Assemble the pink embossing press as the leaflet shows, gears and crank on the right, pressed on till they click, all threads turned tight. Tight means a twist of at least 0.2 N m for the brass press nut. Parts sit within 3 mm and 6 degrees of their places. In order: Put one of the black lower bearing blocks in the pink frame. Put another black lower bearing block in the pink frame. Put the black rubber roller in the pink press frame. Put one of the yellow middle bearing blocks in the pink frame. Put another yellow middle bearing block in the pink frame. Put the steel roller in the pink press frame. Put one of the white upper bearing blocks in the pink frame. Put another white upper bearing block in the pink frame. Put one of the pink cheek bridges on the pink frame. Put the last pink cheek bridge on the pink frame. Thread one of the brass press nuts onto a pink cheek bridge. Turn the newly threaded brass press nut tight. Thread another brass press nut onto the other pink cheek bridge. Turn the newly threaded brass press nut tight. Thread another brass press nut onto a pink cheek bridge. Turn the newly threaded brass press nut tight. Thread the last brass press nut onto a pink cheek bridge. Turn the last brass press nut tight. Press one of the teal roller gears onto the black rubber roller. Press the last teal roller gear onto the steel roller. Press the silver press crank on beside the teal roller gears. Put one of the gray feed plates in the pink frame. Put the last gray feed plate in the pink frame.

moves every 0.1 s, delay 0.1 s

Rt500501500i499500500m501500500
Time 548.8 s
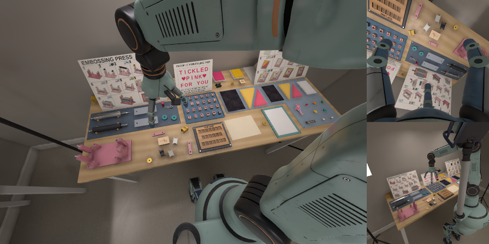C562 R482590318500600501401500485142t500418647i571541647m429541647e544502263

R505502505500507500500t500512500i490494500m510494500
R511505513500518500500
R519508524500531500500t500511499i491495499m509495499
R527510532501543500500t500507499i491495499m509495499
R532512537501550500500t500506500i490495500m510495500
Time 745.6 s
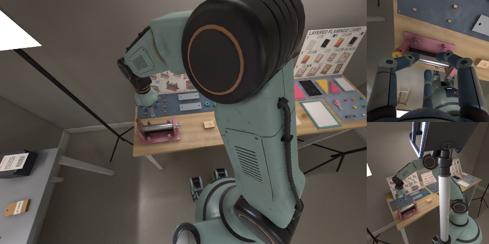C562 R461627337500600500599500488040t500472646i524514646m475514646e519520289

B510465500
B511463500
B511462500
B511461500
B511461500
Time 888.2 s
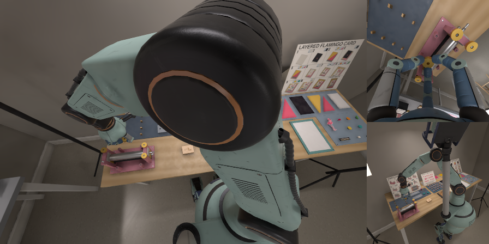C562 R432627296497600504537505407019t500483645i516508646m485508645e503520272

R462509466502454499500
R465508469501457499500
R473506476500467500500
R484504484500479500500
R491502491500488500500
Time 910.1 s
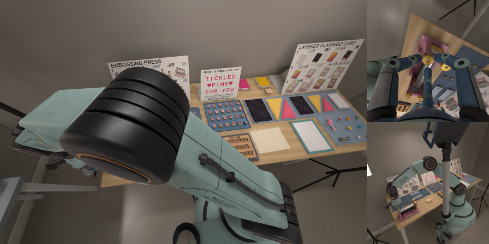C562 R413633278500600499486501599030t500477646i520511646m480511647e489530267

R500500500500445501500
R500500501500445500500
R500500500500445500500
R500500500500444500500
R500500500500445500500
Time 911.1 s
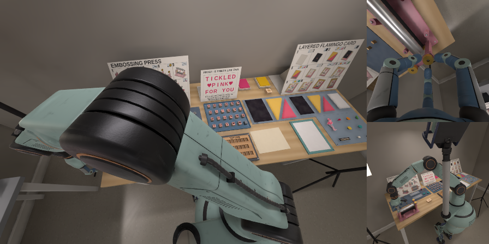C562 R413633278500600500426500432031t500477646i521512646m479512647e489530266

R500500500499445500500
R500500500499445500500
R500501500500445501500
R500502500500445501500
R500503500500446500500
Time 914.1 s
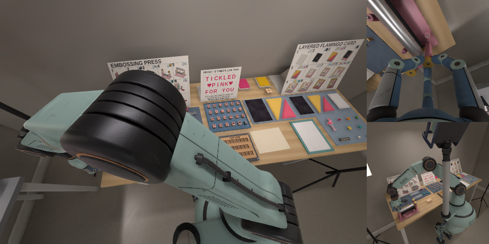C562 R413636278500600500407500463017t500484646i515508646m485508646e488531267

R500499500500557500500
R500499500500558500500
R500499500500557500500
R500499500500558499500i474484481m523488485
R500499500500557499500
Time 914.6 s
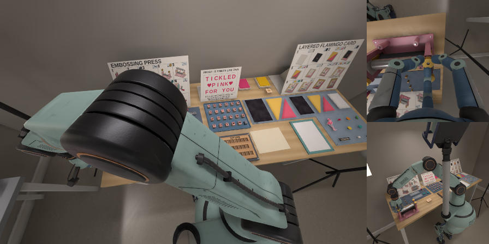C562 R413636278500600499423500564017t500484646i515508646m485508646e488531267

R499499500500558500500
R500499500501557500500
R500499500501557500500
R500499500500557500500
R500499501500558500500
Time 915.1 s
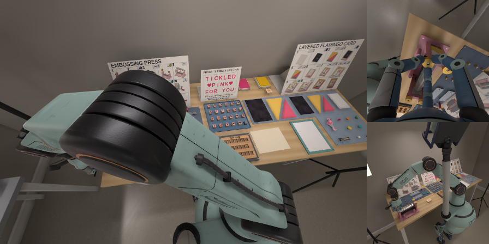C562 R413636278500600500519500598018t500484646i515508646m485508646e488531267

R500499501500558499500
R500499500500557499500
R500499501500557500500
R500499501501554500500
R501499500501534500500
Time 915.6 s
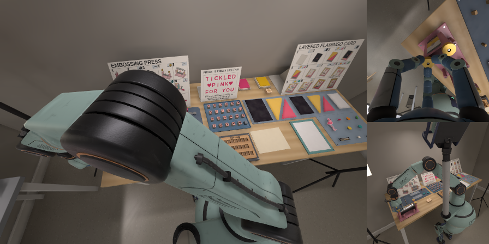C562 R413636278499600500595501531018t500484646i515508646m485508646e488531267

R501499500500512500500
Rt501521488i474483481m523489485
hold
Rt501516492i480487487m518492490
Rt500506497i493495496m506497497
Rt500499500i501501500m499500500
R500498500500496500500t500497500i502502500m497501500
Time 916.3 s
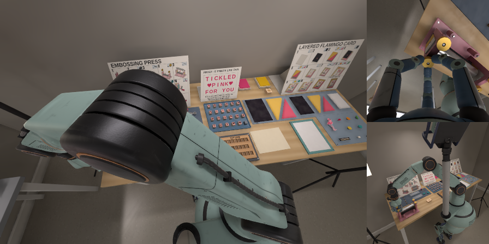C562 R413636278499600500598501521020t500482646i516508647m484508646e488531267

R500497500500489500500t500496500i504502500m496502500
R500496500500471500500t500495500i504503500m496503500
R500495500500454500500
R500495500500446500500t500498500
R500496500500445500500
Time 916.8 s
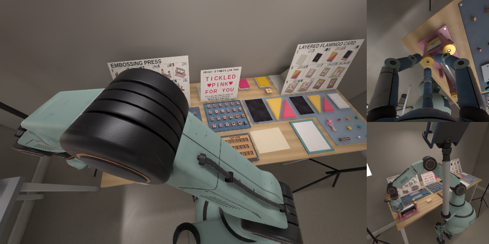C562 R413633278500600500567500574031t500476647i520512647m480511646e489530267

R500498500500444500500
R500499500499444500500
R500500500499444500500
R500500501500445501500
R500500500500445501500
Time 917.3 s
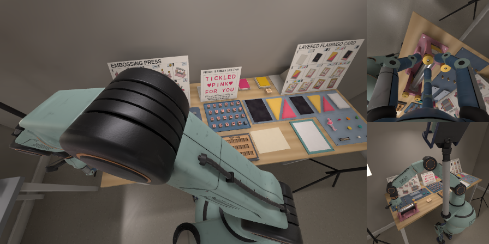C562 R413633278500600500470500595032t500476647i521512647m479512646e489530267

R500500500500444500500
R500500500500444500500
R500500500500445500500
R500500500499444500500
R500500500499444500500
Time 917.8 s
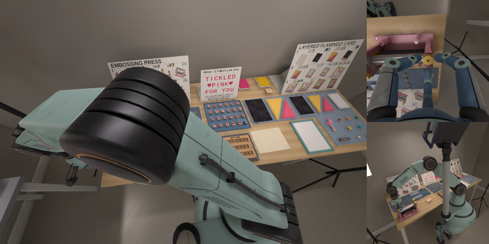C562 R413633278500600499402500521032t500476647i521512647m479512646e489530267

R500500500500444501500
R500500500500444501500
R500500500500444500500
R500500500500444500500
R500501500500445500500
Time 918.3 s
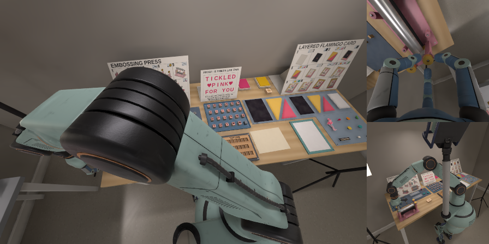C562 R413633278500600499433499425032t500476647i521512647m479512646e489530267

R500502500500444501500
R500504500500443501500
R500504500500444500500
R500505500500444500500
R500505500500448501500
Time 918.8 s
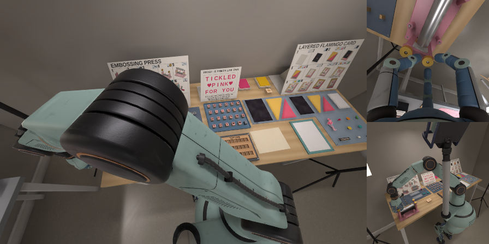C562 R413635278500600499532500405032t500476647i521512647m479512646e488531267

R500503500500468501500
R500501500500488500500
hold
hold
R500500500500501500500t500505500i496497500m505498500
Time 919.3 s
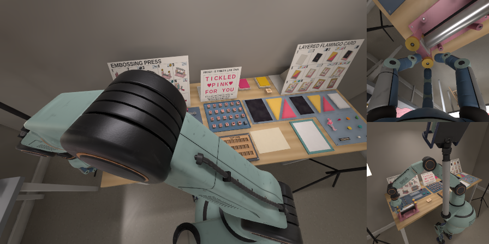C562 R413636278500600499558500418032t500476647i521512647m479512646e488531267

R500500500500502500500m509495500
R500500500500504500500t500505500i496497500m506497500
R500500500500507500500t500505500i495497500m504498500
R500500500500517500500t500501500i495498500m499500500
R500500500500528500500t500504498i494497497m506496497
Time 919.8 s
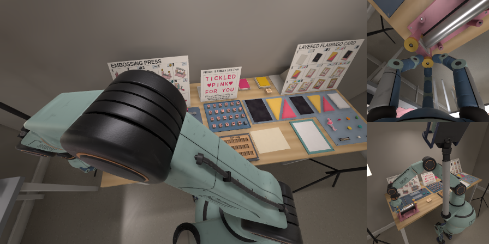C562 R413636278500600499546500411021t500482647i516509648m484510647e488531267

R500500500500539500500t500511494i485492491m516490491
R500500500500547499500t500516492i481490488m521486487
R500499500500550499500t500517491i480489487m522485486
R500499500500551500500t500519490i478488485m523484484
R500499501500551500500t500520489i476487483m524482482
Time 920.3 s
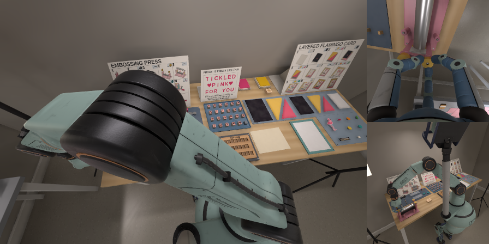C562 R413636278499600499463499407018t500483646i515508646m487510646e488531267

R501499501500551499500
R501499500500550499500t500520489
R500499500500551499500
R501499500500551500500
R501499500500550500500
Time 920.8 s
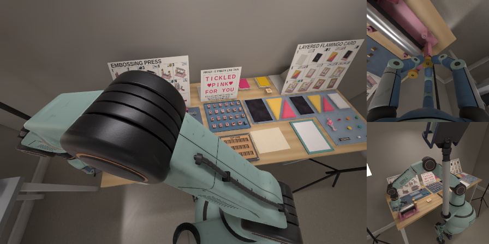C562 R413636278499600499403499477017t500483646i514508646m487510646e488531267

R501499500500550499500
R501499500500547499500
R501499500500529500500m523481482
R501498500500510500500
hold
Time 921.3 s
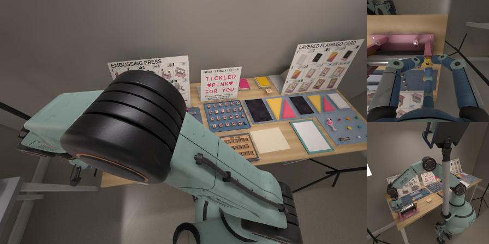C562 R413636278500600500408500540017t500483646i514508646m487509646e488531267

hold
R501498499t500524486i472484479m527478477
R501497499500500500500t500533477i463478465m537473462
Rt500534476i462477463m538473460
Rt500534475
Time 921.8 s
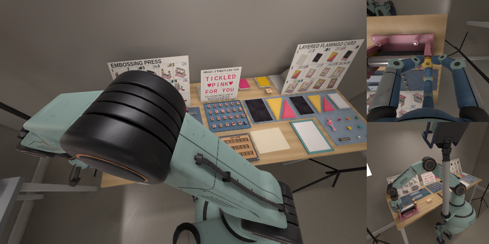C562 R413636278500600500408500540016t500483646i513508645m487509646e488531267

R501497499500500500500m538473460
R501497499500502500500
R501497499500508500500
R501497499500514500500
R501497499500517500500
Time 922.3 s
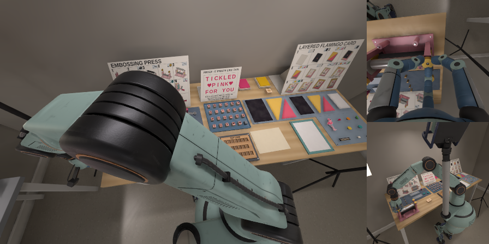C562 R413636278500600500414500551016t500484645i513509645m487509646e488531267

R501497499500518500500
R501497499500518500500
R501497499500518500500
R501497499499518500500
R501497499499518500500m537471459
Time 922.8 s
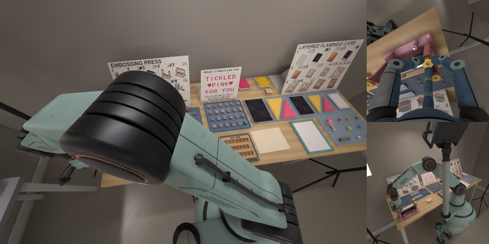C562 R413636278500600500436500577016t500484645i513509645m487510646e488531267

R501497499500518500500
R501497498500518500500
R501497498500518500500
R501497499500517500500
R501497498500511500500
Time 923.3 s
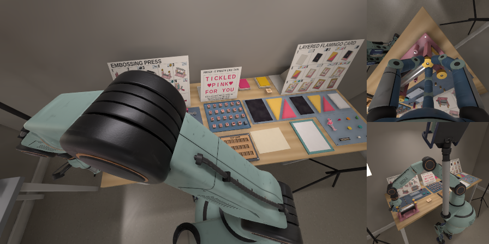C562 R413636278500600500465500594016t500484645i514508645m487510646e488531267

hold
hold
R501497498500506500500
R501497498500513500500
R501497498500515500500
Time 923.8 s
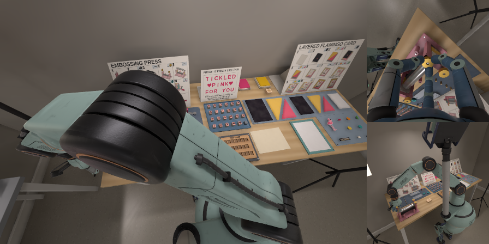C562 R413636278500600500477500597016t500484645i515507646m488510646e488531266

R500497498500515500500i462479465m535469460
R500497498500516500500
R500497498500515500500
R500497498500509500500i460481465m533468460
hold
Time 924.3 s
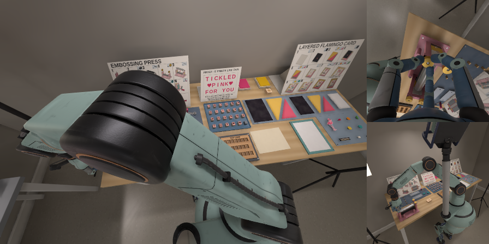C562 R414636278500600500501500600017t500483645i516506646m490511645e488531266

hold
R499497498500506501500i459483464m532466460
R499497498500512501500
R499497498500514500500
R499497498500513500500
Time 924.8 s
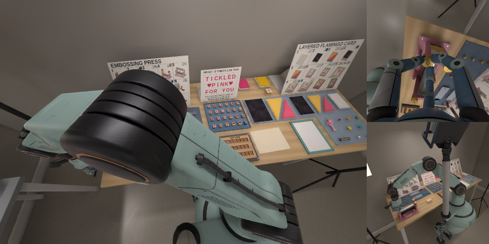C562 R413636278500600500513500599017t500483645i516506646m490511645e488531267

R499497499500509500500i459483465m531465460
hold
hold
R499497498500505500500t501534476i459484465m531464460
R499497498500509500500
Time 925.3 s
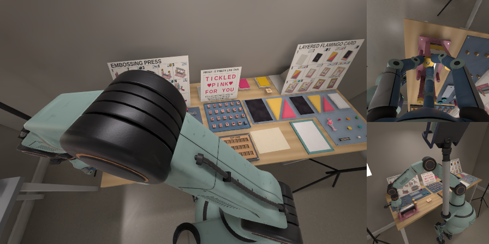C562 R413636278500600500525500597017t500483645i516506646m490511645e488531267

R499497499500511500500
R499497499500511501500t501534475i459485465m530463459
R499497499500507501500
hold
Rt501534475i458486465m530462459
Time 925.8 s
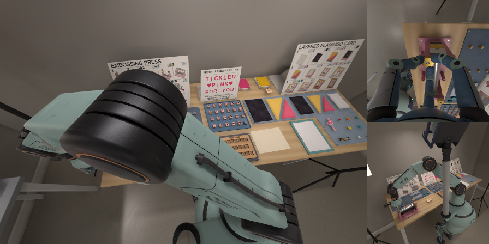C562 R414636278500600500537500593017t500483645i516506646m490511645e488531267

Rt501534476m529462459
Rt501527483i466486475m528467467
Rt500510495i487496494m511490493
Rt500499500i501500500m499500500
Rt500497500i502502500m497501500
Rt500495500i503503500m495501500
Rt500490500i507507500m488502500
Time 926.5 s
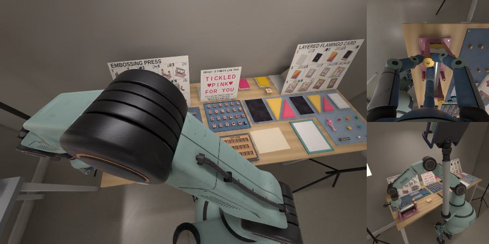C562 R413635278499600500538500593024t500480646i519507646m487514646e488531267

Rt500492501m487502500
Ri504505500m490501500
Rm496500500
Rm500499500
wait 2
Rt500502499i498499499m501499499
R500500501500499500500t500509497i489494496m510494496
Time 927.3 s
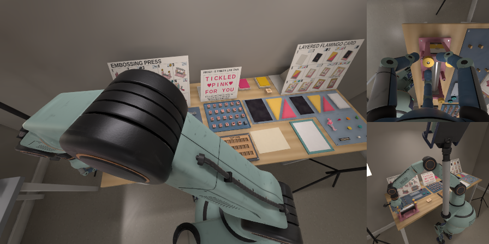C562 R413635278499600500538500593040t500472647i524514646m476514646e488531267

R500499501500496500500t500504499i496498499m503498499
R500499500500491500500t500510497i488494496m511493496
R500498500500480500500t500499501i500500501m499500501
R500499500500471500500t500507498i491495497m509495497
R500502500500467500500t500495502i507503503m494503503
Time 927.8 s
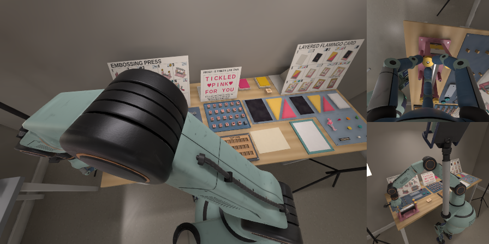C562 R413635278499600500516500599022t500480645i515509644m484509643e488531267

R500504500500468500500m495503503
R500504500499480500500i509504504m492504504
Rm496502502
R500500500500499500500i501501501m499501501
Ri499500500
